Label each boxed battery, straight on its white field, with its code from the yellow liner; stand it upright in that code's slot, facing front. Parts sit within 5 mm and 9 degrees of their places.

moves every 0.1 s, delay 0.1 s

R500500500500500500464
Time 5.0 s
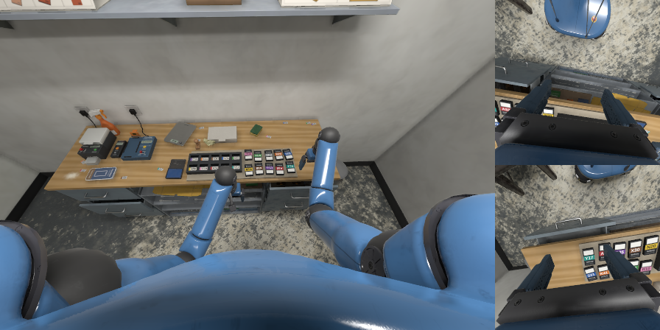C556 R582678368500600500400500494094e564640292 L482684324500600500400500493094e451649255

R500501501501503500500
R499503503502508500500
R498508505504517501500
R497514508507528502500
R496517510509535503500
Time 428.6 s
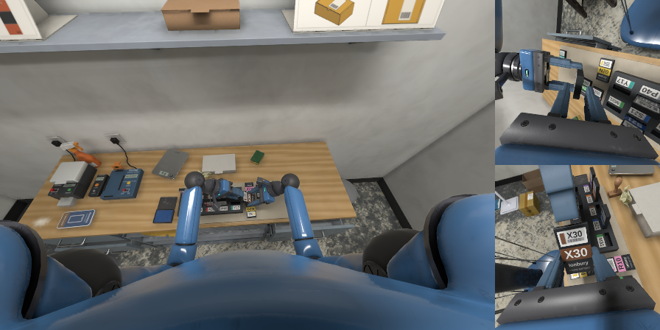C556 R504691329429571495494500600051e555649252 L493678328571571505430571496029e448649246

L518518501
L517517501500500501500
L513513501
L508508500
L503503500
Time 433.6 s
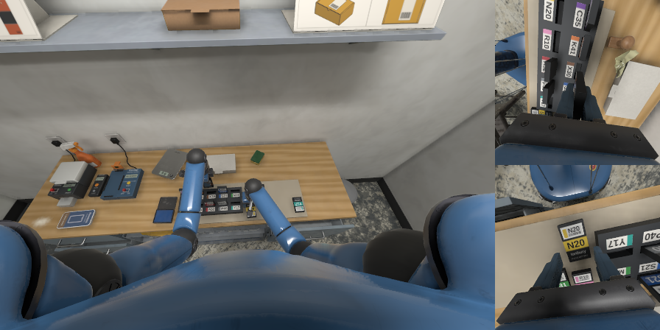C556 R506719331498600500400498492059e549648263 L448694351497600499491500600018e448645272

L501533499500500506500
R500500499500500500500 L502527499500500504500
R500499500 L501518499500500503500
L500509500
L500503500
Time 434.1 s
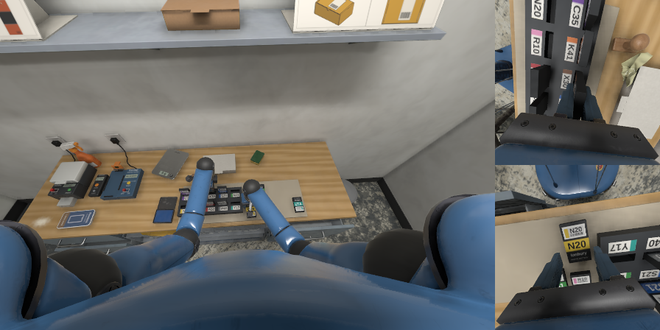C556 R506720331500600500401500487059e548648264 L448709351488599499492500600018e449645272

hold
hold
hold
R500502499 L501502499
R500505499 L501505499
R499510500 L500506499
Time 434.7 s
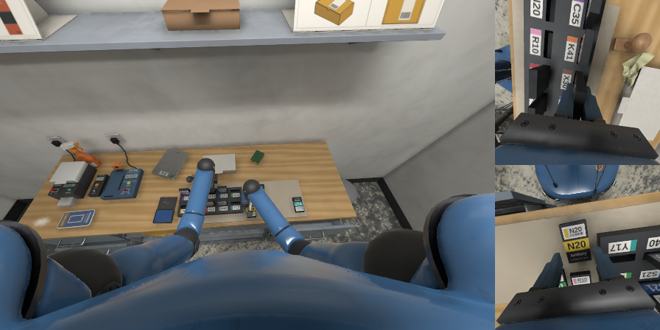C556 R506721331500600500401500487059e548648264 L448710350488599499492500600018e449645272

R499513500 L501505500
R500511500 L502504500
R500507500 L503502500
R500504499 L503500500501500499500
R500503499 L503500500501500498500
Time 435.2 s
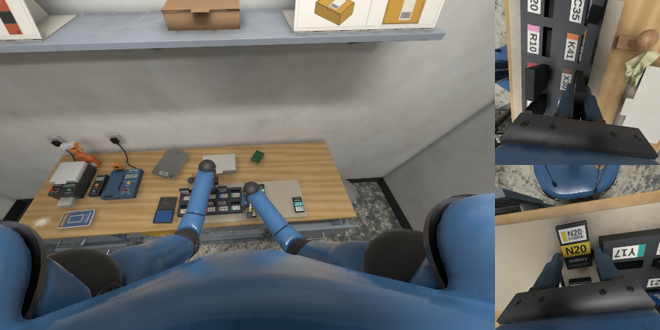C556 R505726331500600500401500487059e547648265 L449712350488599499492500600018e450645272

L500502499500500495500
L499503499500500492500
L498503500500500493500
L498502500501500495500
hold
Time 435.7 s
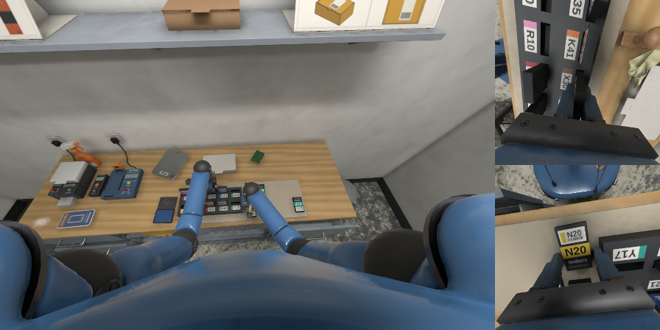C556 R506727331500600500401500487059e547648265 L449713350498600500492500600018e448646271

hold
hold
hold
R500501500 L499502500
R500502500 L498504500
R500503500 L498506500
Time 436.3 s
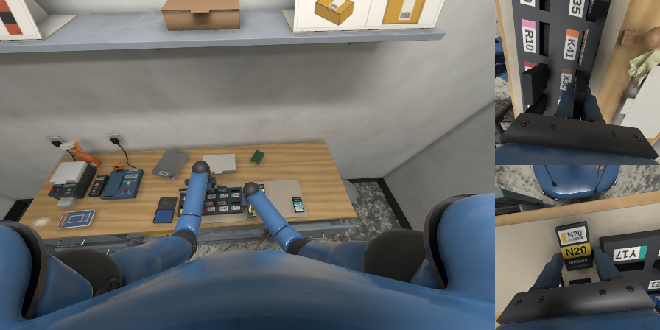C556 R505727331500600500401500487059e547648265 L448714350500600501492499600018e448646271

R500504500 L499508500
R500504500 L500507500
R500503500500500500496 L500504500500500500511
hold
hold
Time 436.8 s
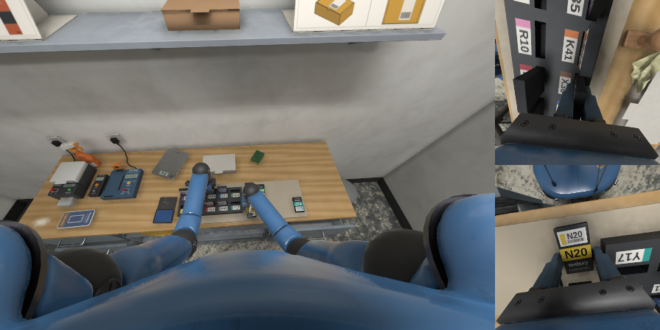C556 R506729330500600500401500487059e547648266 L448718350500600500492500600018e448646271

hold
R500500500500500500496
hold
R500500500500500500496
hold
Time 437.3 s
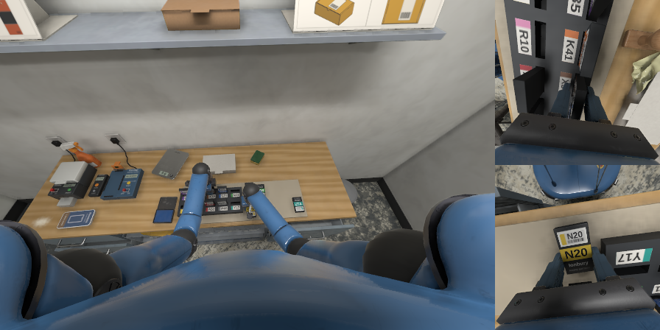C556 R505729331500600500401500487052e547648266 L448718350500600500492500600029e448646271

R500499500 L500499500
R500495500 L500494500
R500489500 L500485500
R500480499500501501500 L500473499
R500472499500504502500 L501462499500499499500
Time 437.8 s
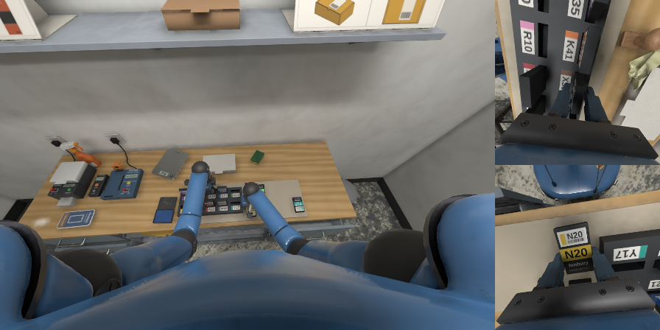C556 R505726330500600500401500488051e547648265 L448713350500600500492500600029e448646271

R500469499499513506500 L506458497500494497500
R499470499498523510500 L513460493499488494500
R499476498496528513500 L521471488498480489500
R498480499494528514500 L528482486497473486500
R498482499493528514500 L530487485495470485500
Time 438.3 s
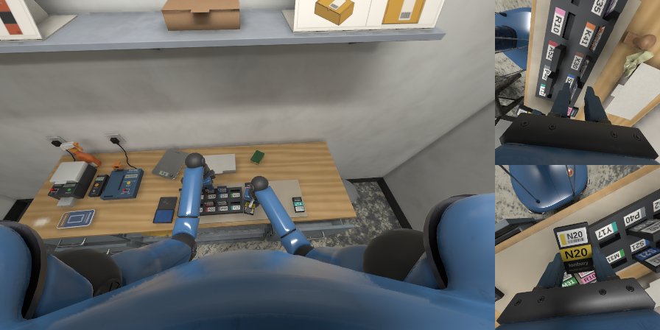C556 R505711330483598499404483524051e551649260 L455694347512599501469503595029e448646268

R498483499492528513500 L530487484494470484500
R499485498490528513500 L530487484492471484500
R499485499488527513500 L530487484491472484500
R499484499487526513500 L530487484489472484500
R499484498486526513500 L529487484487473483500
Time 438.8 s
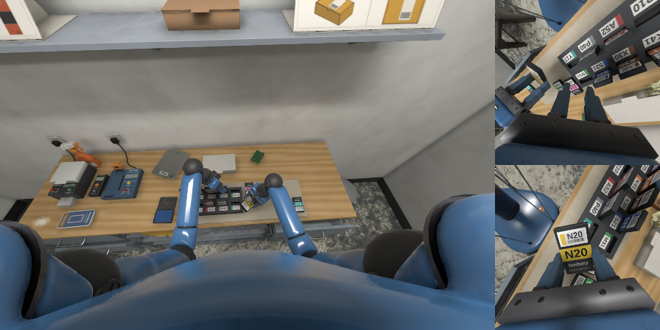C556 R504702329457590497437473572051e554649256 L472686338540592503428530562029e448648259

R499484498485525513500 L529487485486474483500
R498484499483524513500 L529486485485475484500
R499484499483522513500 L528486485484477485500
R499486499484519511500 L525488486484479485500
R499490499487514508500 L519491490487485489500
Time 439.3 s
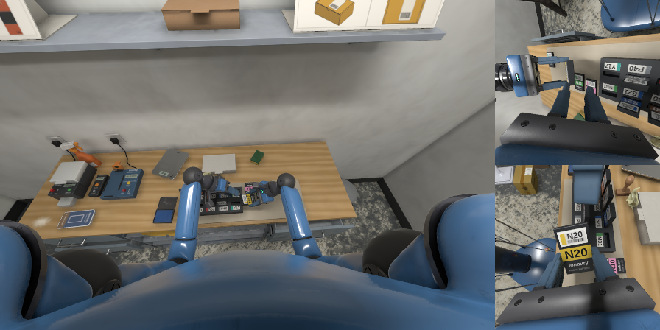C556 R504694329437577496478487597051e555649252 L486680331562578504422561517029e448649250

R500493499492509505500 L512494493492491493500
R500496500496504503500 L505496497496496496500
L501499499
L500500501500500500500
hold
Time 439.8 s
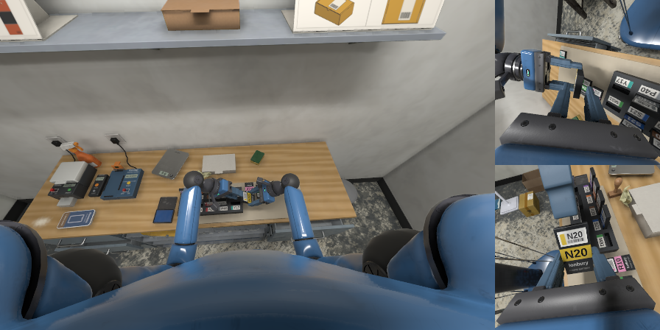C556 R504690329429571496494500600051e555649252 L492677328571571504430571496029e447649247

L500500500
L503503499
L506506500
L511511500
R500500500 L516516501
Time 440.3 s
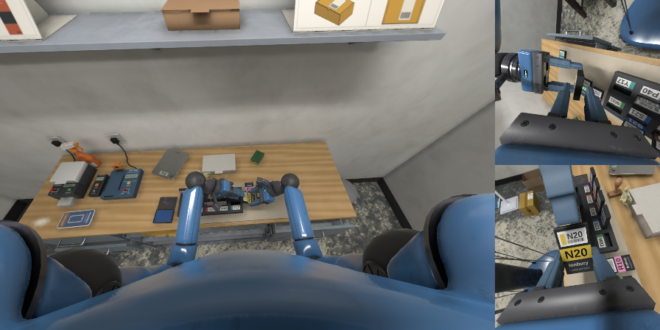C556 R504690329429571496493500600051e555649252 L494679328571571504429571496029e448649246

L518518501
L517517501
L512512500
L507507500
L503503500
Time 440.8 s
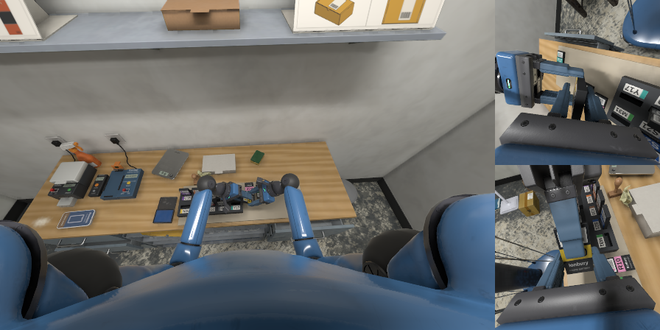C556 R504691328429571495493500600051e555649252 L502687328570571504429571496029e448649247

L501501500
hold
L500499500500500500496
hold
hold
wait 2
